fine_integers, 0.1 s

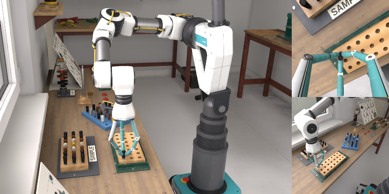R 461 187 55, 0 0 -100, -91 -41 0, 8, tips 0 -9 199, 9 5 199, -9 6 199. Base. Camera 690 1234 700, -26 -89 -37, -96 27 2
46120,18704,5457,-26333,17091,29,753,0,-949,19898,898,500,19902,-913,565,19919,0,0,0

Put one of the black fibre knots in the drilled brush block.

46116,18718,5473,-26331,17088,34,0,0,-1049,19898,998,500,19902,-1013,565,19919,0,-3,1
